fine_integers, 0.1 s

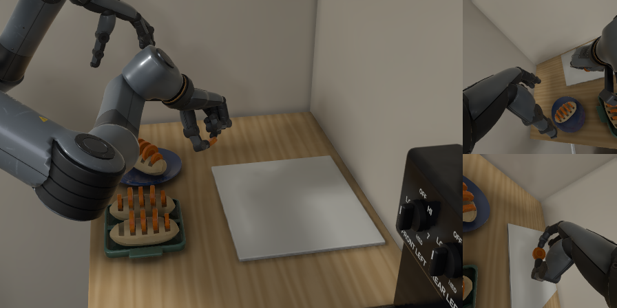R 601 -170 1038, 19 -30 -94, 91 42 5, 13, tips 17 25 107, 26 65 109, 6 44 67, -13 41 60. L 506 6 1187, 0 0 -100, -100 0 0, 96, tips 17 13 122, 29 -106 123, 6 -107 125, -18 -107 121. Base. Camera 26 -1090 1637, 48 72 -50, 83 -56 0
60144,-16951,103793,15181,23599,-2190,1265,1721,2525,10731,2561,6505,10885,560,4376,6690,-1331,4100,6016,50569,623,118721,22210,-22198,-26,9600,1688,1266,12195,2906,-10598,12349,560,-10690,12459,-1799,-10701,12099,0,0,0

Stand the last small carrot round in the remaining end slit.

56317,-17577,103825,13379,23254,-2709,1061,1780,2601,10687,2570,6200,10782,560,4376,6737,-1316,4052,6053,50528,611,118739,22221,-22204,-18,9600,1688,1265,12196,2906,-10598,12349,560,-10690,12459,-1799,-10701,12099,14,-1,0
